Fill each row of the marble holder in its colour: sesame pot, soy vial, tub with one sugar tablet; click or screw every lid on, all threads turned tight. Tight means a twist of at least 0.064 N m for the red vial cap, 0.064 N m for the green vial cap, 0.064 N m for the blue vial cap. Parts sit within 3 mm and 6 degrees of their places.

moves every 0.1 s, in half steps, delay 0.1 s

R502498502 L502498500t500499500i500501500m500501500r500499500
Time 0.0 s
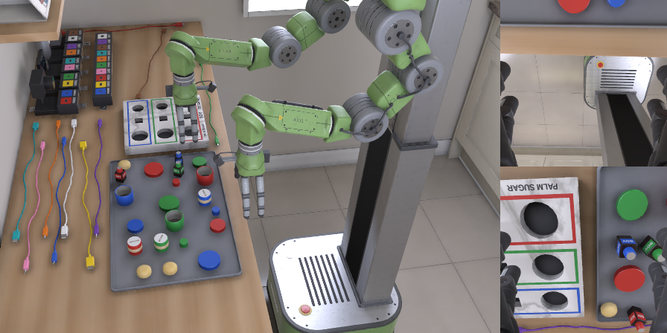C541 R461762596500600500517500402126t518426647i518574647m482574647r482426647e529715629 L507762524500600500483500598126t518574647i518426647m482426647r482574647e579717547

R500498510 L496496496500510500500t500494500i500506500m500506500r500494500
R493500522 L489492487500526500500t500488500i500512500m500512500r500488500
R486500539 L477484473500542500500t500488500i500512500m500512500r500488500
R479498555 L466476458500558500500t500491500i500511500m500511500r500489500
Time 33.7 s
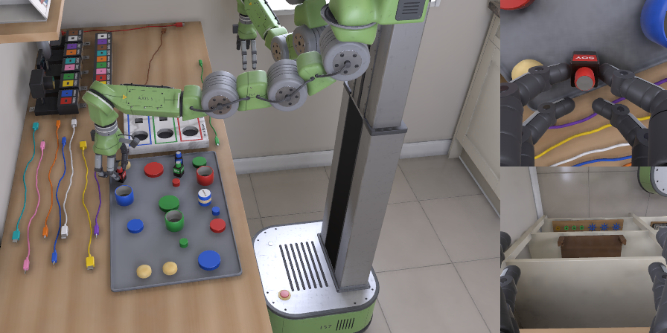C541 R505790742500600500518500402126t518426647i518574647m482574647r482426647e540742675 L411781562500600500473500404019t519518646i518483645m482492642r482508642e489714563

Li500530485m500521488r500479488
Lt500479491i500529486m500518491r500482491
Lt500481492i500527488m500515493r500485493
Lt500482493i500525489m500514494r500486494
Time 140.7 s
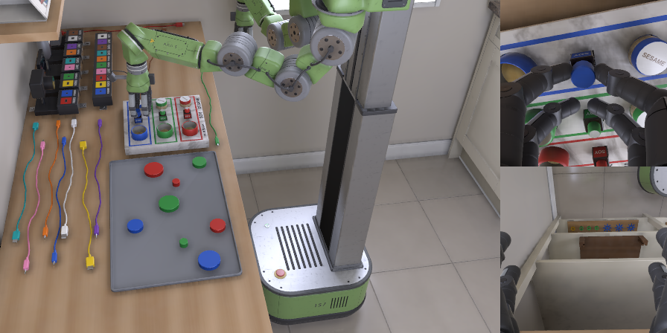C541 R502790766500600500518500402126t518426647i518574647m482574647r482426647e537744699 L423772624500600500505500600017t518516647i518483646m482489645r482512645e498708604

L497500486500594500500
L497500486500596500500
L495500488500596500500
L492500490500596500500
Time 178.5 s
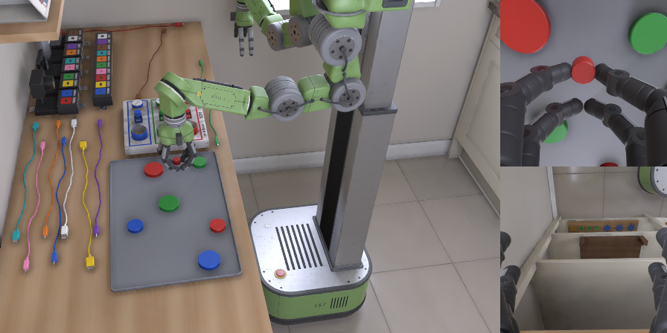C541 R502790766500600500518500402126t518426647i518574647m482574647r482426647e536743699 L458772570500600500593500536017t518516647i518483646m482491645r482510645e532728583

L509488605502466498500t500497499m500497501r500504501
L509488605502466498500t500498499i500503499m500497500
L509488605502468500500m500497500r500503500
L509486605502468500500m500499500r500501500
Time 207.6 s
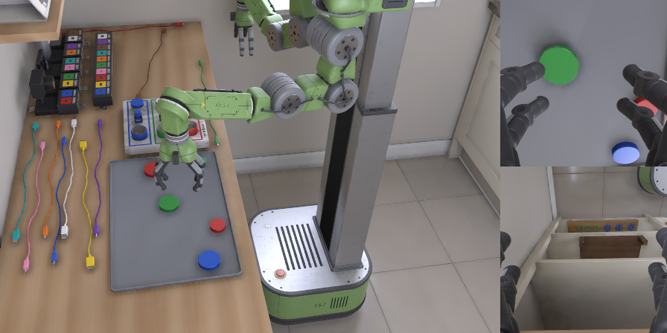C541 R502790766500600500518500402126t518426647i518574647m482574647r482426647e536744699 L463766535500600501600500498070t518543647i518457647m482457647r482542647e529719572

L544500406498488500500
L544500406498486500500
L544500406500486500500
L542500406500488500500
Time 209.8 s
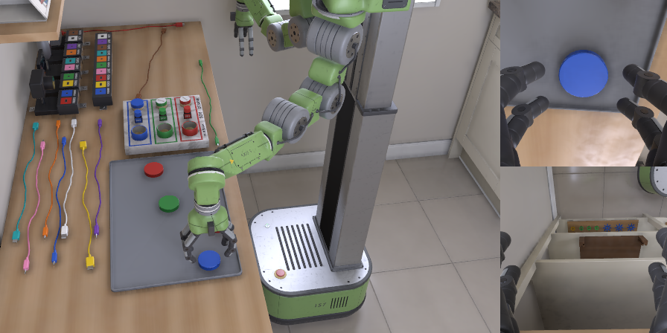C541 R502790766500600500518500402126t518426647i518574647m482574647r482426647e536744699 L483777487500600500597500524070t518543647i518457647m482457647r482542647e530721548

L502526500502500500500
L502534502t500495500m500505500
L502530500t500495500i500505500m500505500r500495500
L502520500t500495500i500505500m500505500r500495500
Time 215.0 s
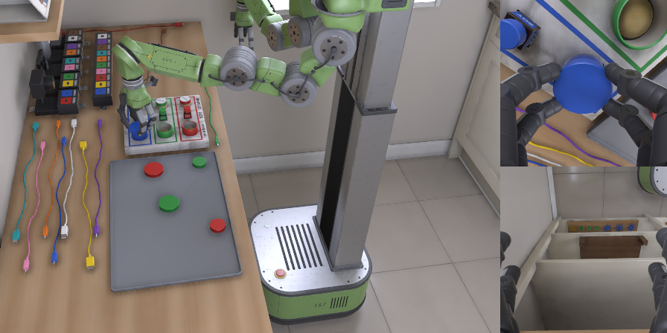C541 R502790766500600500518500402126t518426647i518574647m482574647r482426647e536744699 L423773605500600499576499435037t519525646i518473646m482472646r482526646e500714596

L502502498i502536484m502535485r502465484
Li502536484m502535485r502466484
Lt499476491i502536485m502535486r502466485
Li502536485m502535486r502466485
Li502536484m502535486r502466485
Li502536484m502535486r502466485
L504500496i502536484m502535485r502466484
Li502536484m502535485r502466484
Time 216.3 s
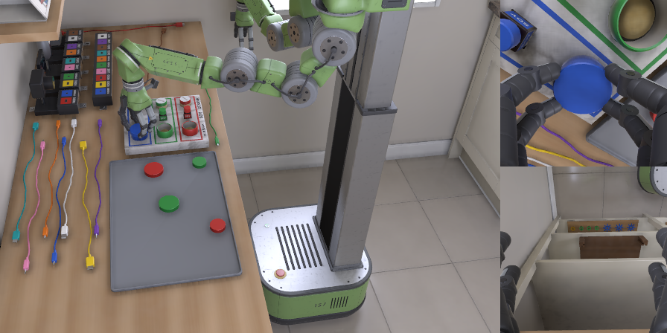C541 R502790766500600500518500402126t518426647i518574647m482574647r482426647e536744699 L423774605500600499576499434037t519525646i518472646m482472646r482526646e500715596

L504514498i502536484m502535486r502466485
L504520498i502536485m502535486r502466485
L504528498i502536485m502535486r502466485
L504534498i502536485m502535486r502466485
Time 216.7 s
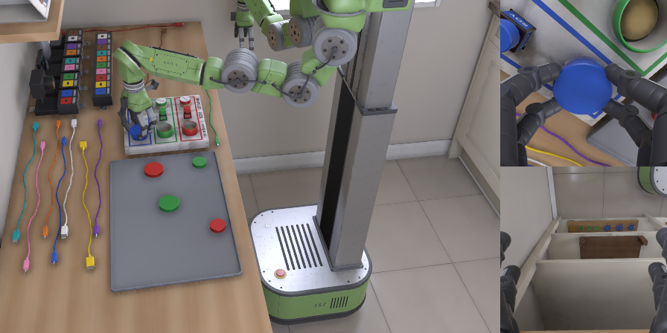C541 R502790766500600500518500402126t518426647i518574647m482574647r482426647e536744699 L423775605499600500576500435037t519525646i518473646m482472646r482526646e500716596

L504536498
hold
L504524498
L504508498
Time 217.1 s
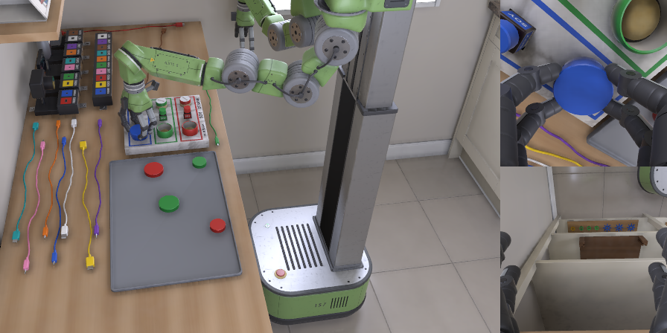C541 R502790766500600500518500402126t518426647i518574647m482574647r482426647e536744699 L423775605499600500576501435036t519525646i518473646m482473646r482526646e500716596

L504502498
L504502498
hold
hold
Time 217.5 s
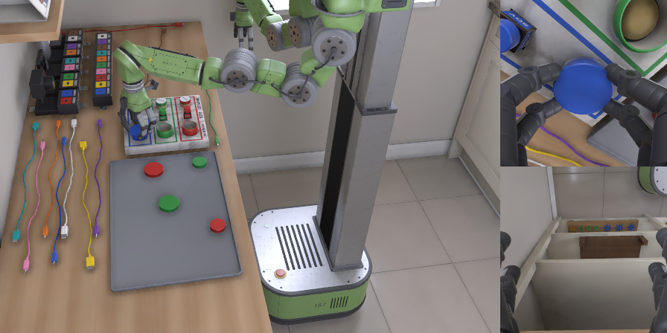C541 R501790766500600500518500402126t518426647i518574647m482574647r482426647e536744699 L423775605500600500576500434036t519525646i518473646m482473646r482526646e500715596

Lt500487496i500519495m500519495r500481495
L504502498t500501500i500501500m500501500r500499500
Li500499500m500499500r500501500
Lt500501500i500499500m500499500r500501500
Lt500501500i500499500m500499500r500501500
Lt500502500i500498500m500498500r500502500
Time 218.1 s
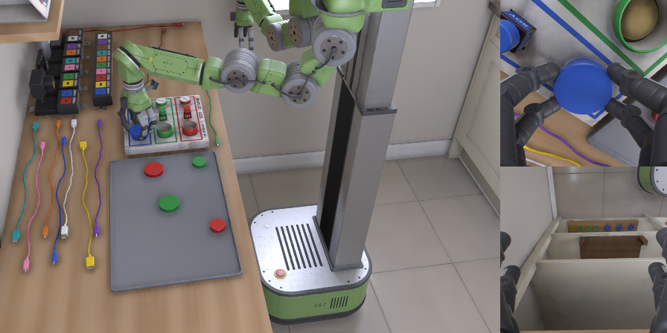C541 R502790766500600500518500402126t518426647i518574647m482574647r482426647e536744699 L423775605500600500576500435041t519528646i518470646m482470646r482529646e500715596

Lt499510500i500492500m500492500r500509500
Lt499516500i500484500m500484500r500516500
Lt499513500i500487500m500487500r500513500
Lt500507500i500493500m500493500r500507500
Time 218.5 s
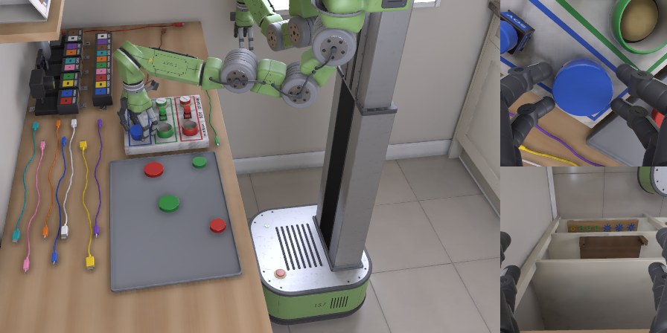C541 R502790766500600500518500402126t518426647i518574647m482574647r482426647e536744699 L423775605500600499576499434067t519542647i518458647m482458647r482541647e500715596

Lt500501500m500499500
Lm500501500
L502492498
L502482498500496500500
L507474488500494500500
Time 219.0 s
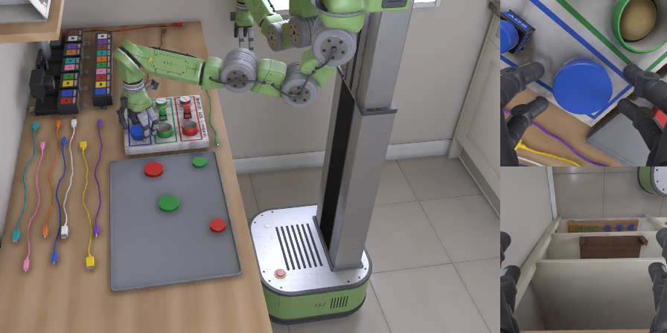C541 R502790766500600500518500402126t518426647i518574647m482574647r482426647e536744699 L423774604500600499576499435070t519543646i518457647m482457646r482543646e500714596

L515470471502492500500
L527474447502490500500
L536480426500490500500
L542488412500490500500
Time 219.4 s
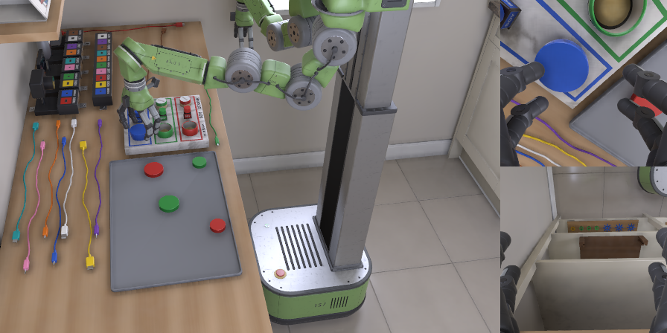C541 R502790766500600500518500402126t518426647i518574647m482574647r482426647e536744699 L428768594500600500580500441070t519543646i518457647m482457646r482543646e505714591

L542494408500490498500
L542498410500490498500
L542498410498490500500
L542498410498490500500
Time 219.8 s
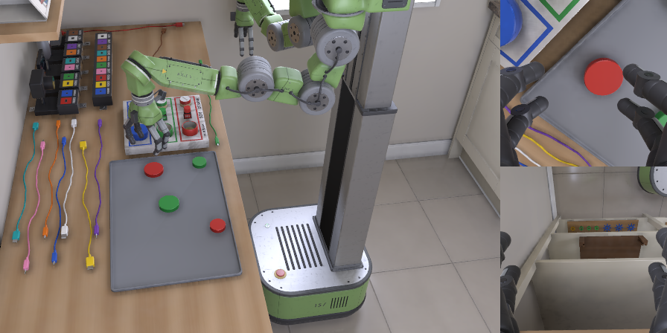C541 R502790766500600500518500402126t518426647i518574647m482574647r482426647e536744699 L436768575500600500585500447070t519543646i518457647m482457646r482543646e513715583

L542500410500490498500
L542500410500490498500
L540500412500490500500
L540506412498488500500
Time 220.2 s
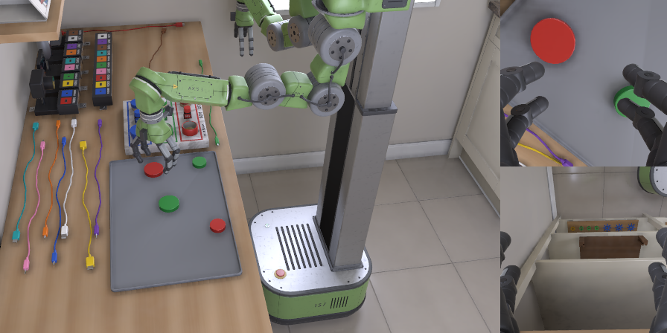C541 R502790766500600500518500402126t518426647i518574647m482574647r482426647e536744699 L444768558500600500588500453070t519543646i518457647m482457646r482543646e517716578

L540514412498488500500
L538522422500490500500
L529530441500490500500
L520532463498492500500
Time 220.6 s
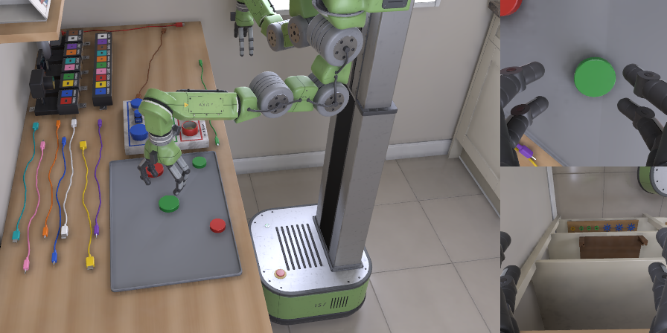C541 R502790766500600500518500402126t518426647i518574647m482574647r482426647e536744699 L452772539500600501592500461070t519543646i518457647m482457646r482543646e521719570

L511528480498494500500
L504518492498496500500
hold
L502500502500498500500
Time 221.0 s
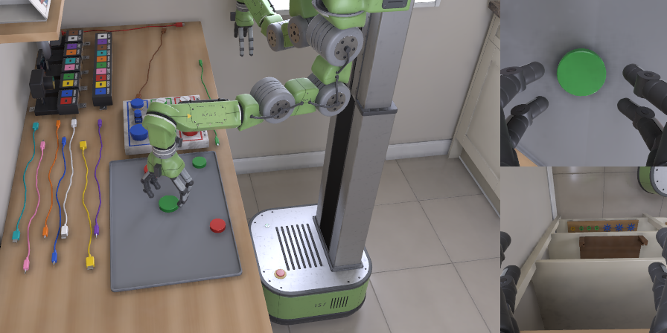C541 R502790766500600500518500402126t518426647i518574647m482574647r482426647e536744699 L453777536500600500593500464070t519543646i518457647m482457646r482543646e522721570

hold
hold
L502512500t500495500i500505500m500505500r500495500
L500526500
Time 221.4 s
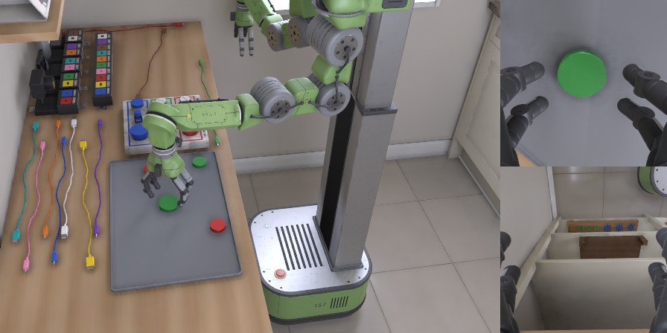C541 R502790766500600500518500402126t518426647i518574647m482574647r482426647e536744699 L453778536500600500593500465069t519542647i518457647m482457646r482542646e522722570

L500532502t500495500i500505500m500505500r500495500
L502530502t500495500i500505500m500505500r500495500
L502522500t500495500i500505500m500505500r500495500
L502510500t500495500i500505500m500505500r500495500
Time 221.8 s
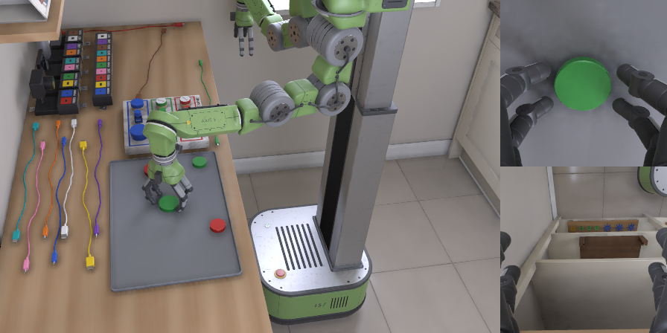C541 R502790766500600500518500402126t518426647i518574647m482574647r482426647e536744699 L453784536501600500593499464056t519535647i518464647m482464646r482536646e522725570

L502502500t500495500i500505500m500505500r500495500
Lt500495500i500505500m500505500r500495500
Lt500495500i500505500m500505500r500495500
Lt500495500i500505500m500505500r500495500
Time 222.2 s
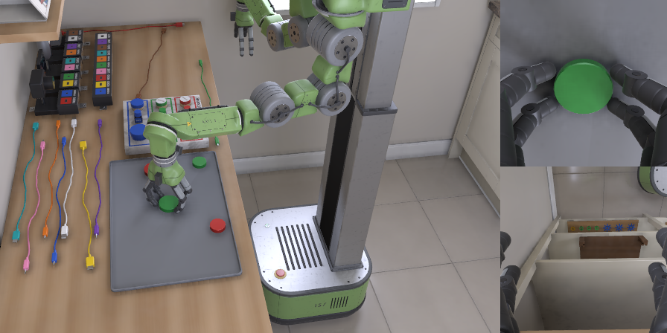C541 R502790766500600500518500402126t518426647i518574647m482574647r482426647e536744699 L453784537500600500593500464045t519529647i518468647m482469646r482531647e522725570

Lt500495500i500505500m500505500r500495500
L502500498500502500500t499500500i500505500m500500501r500495500
L502492500500506500500t500495499i500507499m500507499r500493499
L502480502500512500500t500485496i500521494m500521494r500480494
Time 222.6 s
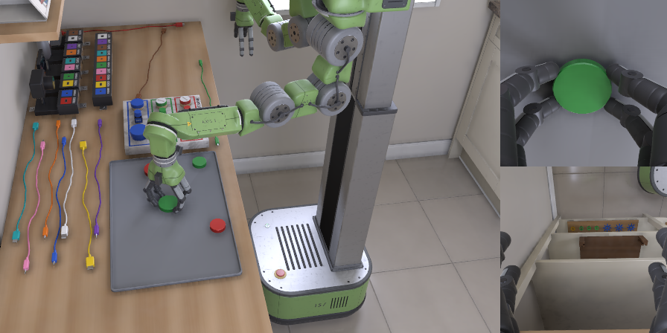C541 R502790766500600500518500402126t518426647i518574647m482574647r482426647e536744699 L453784536500600500593500463041t518528647i518471647m482469647r482528647e522725570

L499464514500520500500t500476491i500533487m500535487r500468487
L497456530500526500500t500474489i500536484m500537484r500465484
L493458558500528500500i500535485m500535485
L490464580500528500500t499476490m500535485r500466485
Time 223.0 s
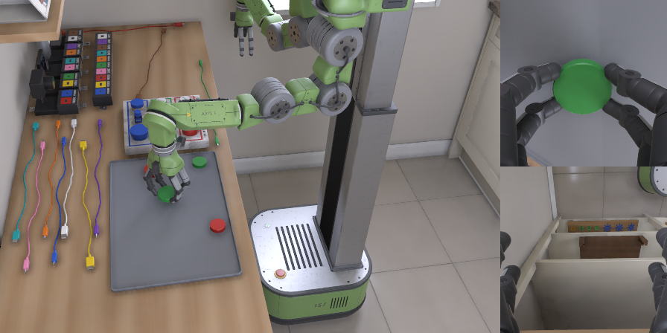C541 R502790766500600500518500402126t518426647i518574647m482574647r482426647e536744699 L452776543500600500585500447036t519525646i518473646m482472646r482526646e523722573

L488474592500528500500
L486482593500528500500r500467486
L486490593502528498500
L488492592502528498500
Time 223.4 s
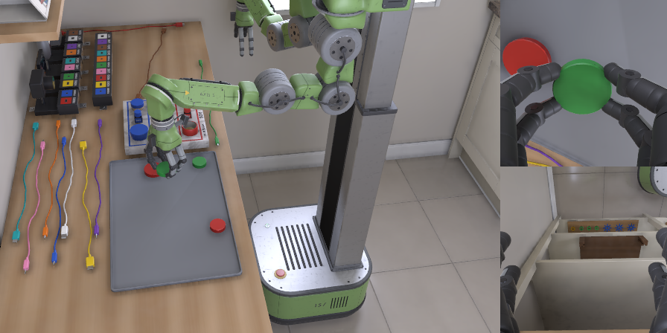C541 R502790766500600500518500402126t518426647i518574647m482574647r482426647e536744699 L449772563500600499572499430036t519525646i518473646m482472646r482526646e523720580

L488492592502528500500
L488492594502528500500
L488492594502528500500
L488494594500528500500
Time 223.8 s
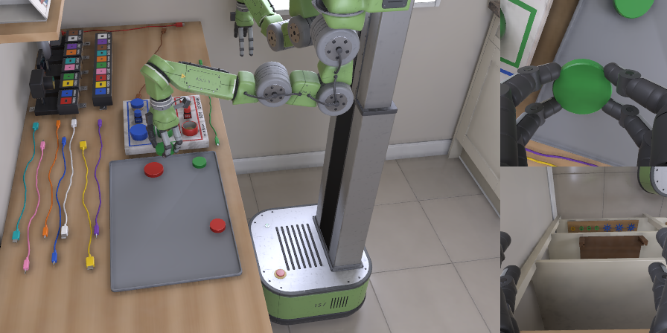C541 R502790766500600500518500402126t518426647i518574647m482574647r482426647e536744699 L446770584501600499555499417036t519525646i518473646m482472646r482526646e522719587

L488494592500528500500
L488494588502528500500
L491498574502528500500
L493500558502526502500
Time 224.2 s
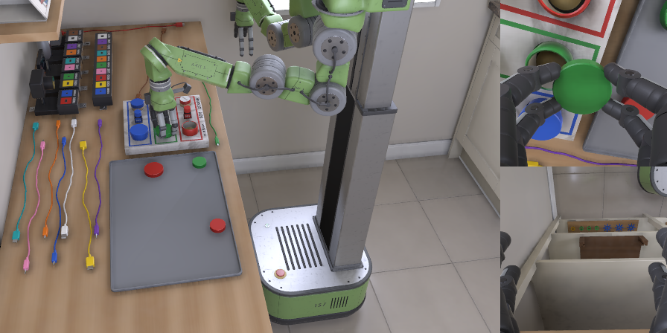C541 R502790766500600500518500402126t518426647i518574647m482574647r482426647e536744699 L443769603501600499537499407036t519524646i518473646m482472646r482526646e519718594

L496504536502522502500
L497506516502518500500
L502506504
L502502500
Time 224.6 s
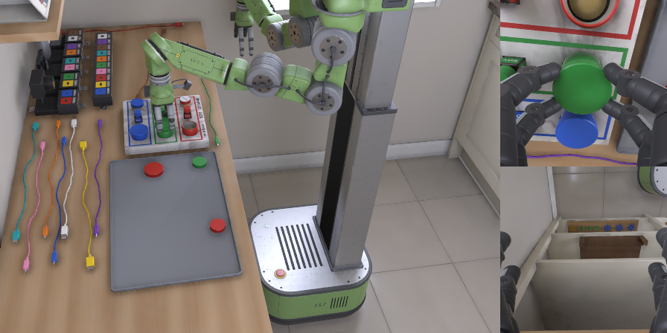C541 R502790766500600500518500402126t518426647i518574647m482574647r482426647e536744699 L442771608501600499524499403036t519525646i518473646m482472646r482526646e518719596

hold
hold
L504502498
L504506498
L502512498
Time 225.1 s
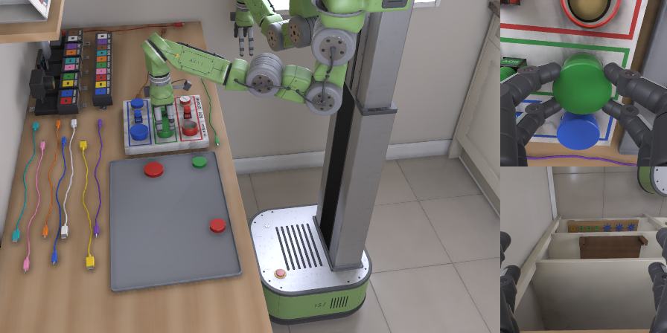C541 R502790766500600500518500402126t518426647i518574647m482574647r482426647e536744699 L442771608501600500525500403036t519525646i518473646m482472646r482526646e518719596

L502514498
L502508498500500502500
L502502498
hold
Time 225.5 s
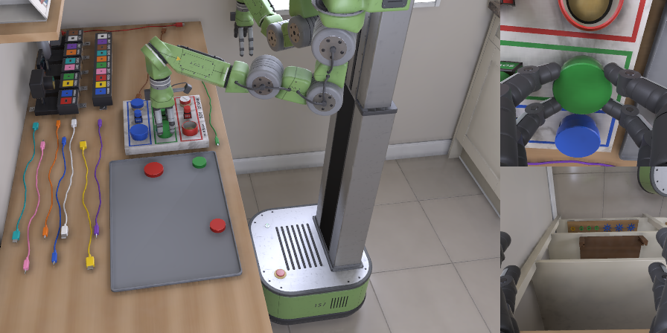C541 R502790766500600500518500402126t518426647i518574647m482574647r482426647e536744699 L442774608500600500525500403036t519525646i518473646m482472646r482526646e518720596

hold
L502506498
L502512498
L502518498
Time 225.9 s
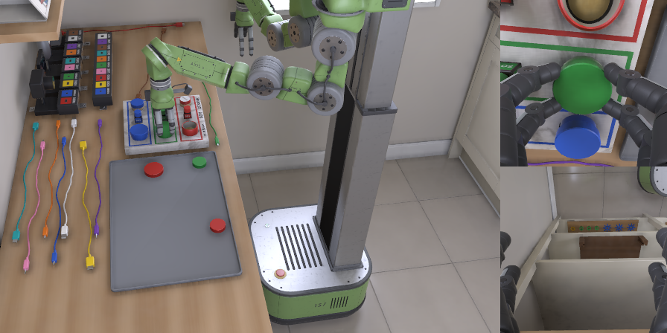C541 R502790766500600500518500402126t518426647i518574647m482574647r482426647e536744699 L442775608500600500524500403036t519525646i518473646m482472646r482526646e518721596

L504524498
L504530498
L502534498
L502534498
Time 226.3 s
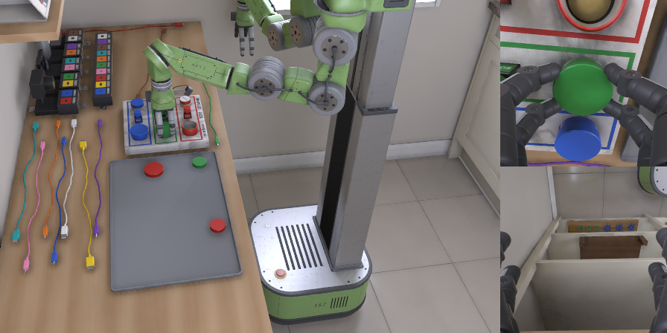C541 R502790766500600500518500402126t518426647i518574647m482574647r482426647e536744699 L442775608498600500524500403036t519525646i518473645m482473645r482526646e518722596

L502530496
L502516496
L502502496
L502500496
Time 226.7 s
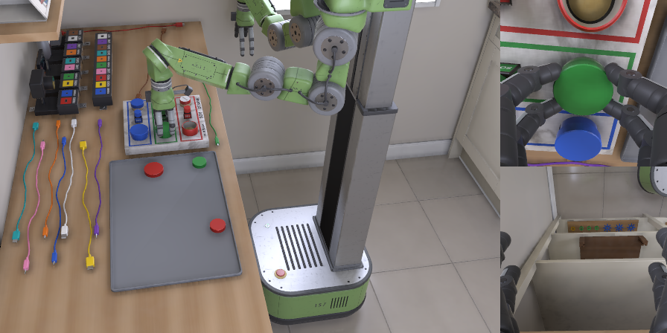C541 R502790766500600500518500402126t518426647i518574647m482574647r482426647e536744699 L442775608499600500524500403036t519525646i518473645m482473645r482527646e518721596

hold
hold
L504502498
hold
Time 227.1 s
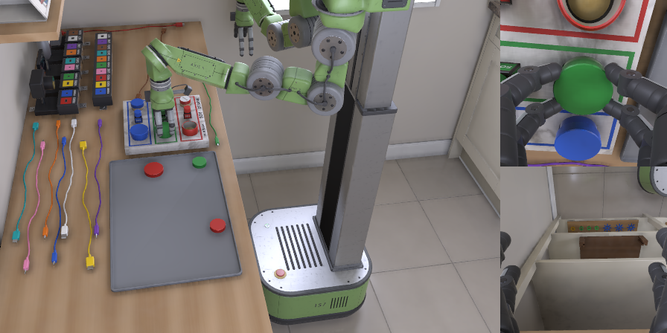C541 R502790766500600500518500402126t518426647i518574647m482574647r482426647e536744699 L442775608500600500524500403036t519525646i518473646m482473645r482527646e518721596

Lt499482494i500526491m500526491r500473491
Lt500494498i500509498m500509498r500490498
Lt500501500i500499500m500500501r500501500
Lt500501500m500499500
L504502498t500502500i500499500m500499500r500501500
Lt500502500i500499500m500498500r500501500
Lt499506500i500495500m500495500r500505500
Lt499513500i500488500m500488500r500513500e494516502
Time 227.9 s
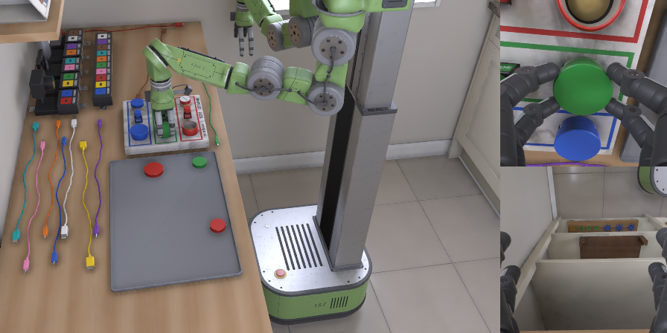C541 R502790766500600500518500402126t518426647i518574647m482574647r482426647e536744699 L442775608500600500524500403042t520529646i518470646m482469646r482530646e518721596

Lt499513500i500485500m500486500r500515500e494514502
Li500490500m500491500r500510500
hold
hold
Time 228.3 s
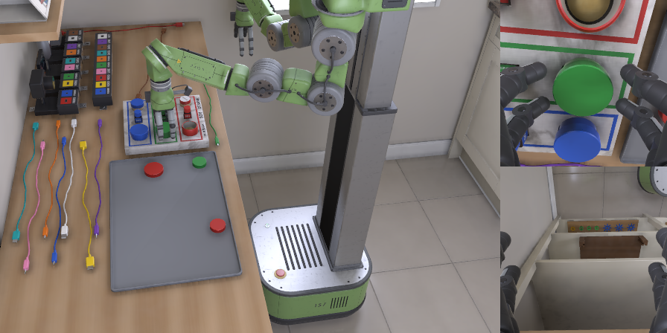C541 R502790766500600500518500402126t518426647i518574647m482574647r482426647e536744699 L442775608500600500524500403069t519542646i518457646m482457646r482543646e518723596

L502496498
L502490498500494500500
L502480496500488500500
L501472482500482500500t500500501i500500501
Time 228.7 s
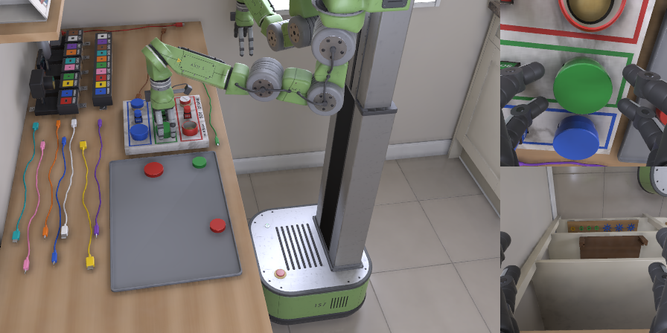C541 R502790766500600500518500402126t518426647i518574647m482574647r482426647e536744699 L442774608500600500527500404069t519542646i518457646m482457646r482543646e518722596

L498468464500476500500
L495474440500472500500
L494482420500472500500
L494492410500474500500
